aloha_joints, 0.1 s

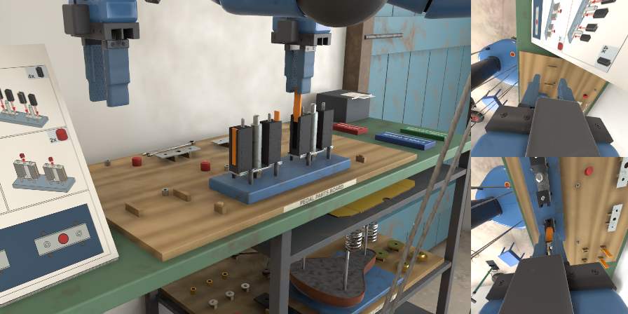R joints -29 5 102 0 -107 -62, 415 -28 180, 0 0 -100, 100 2 0, 14. L joints 17 5 106 0 -111 72, 442 328 201, 1 0 -100, 100 0 1, 38. Torso joints 817. Base. Camera -136 627 311, 70 -64 -30, -67 -74 1
[0.304, 0.090, 1.855, 0.006, -1.940, 1.265, 0.40, -0.511, 0.091, 1.783, -0.001, -1.872, -1.080, 0.15, 0.817, 0.000, 0.000, 0.000]

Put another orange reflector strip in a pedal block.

[0.304, 0.089, 1.855, 0.006, -1.940, 1.265, 0.40, -0.511, 0.082, 1.742, -0.001, -1.822, -1.080, 0.11, 0.817, 0.000, 0.000, 0.000]
